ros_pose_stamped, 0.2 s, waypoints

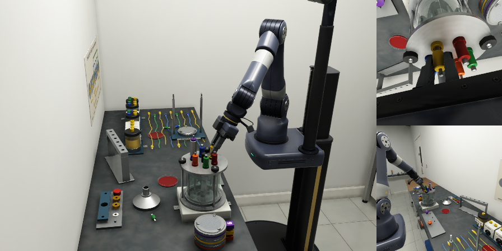R 415 328 1088, 49 7 -87, -14 99 0, 19. Base. Camera 673 1534 1713, -12 -91 -39, -99 13 0
pose: {position: {x: 0.4148, y: 0.3282, z: 1.0882}, orientation: {x: -0.068, y: 0.964, z: 0.017, w: 0.256}}
gripper: {position: 0.0185}
base: {forward: 0.0000, left: 0.0000, turn_left: 0.000}

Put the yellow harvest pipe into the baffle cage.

pose: {position: {x: 0.4144, y: 0.3276, z: 1.0779}, orientation: {x: -0.067, y: 0.964, z: 0.016, w: 0.256}}
gripper: {position: 0.0107}
base: {forward: 0.0000, left: 0.0001, turn_left: 0.000}
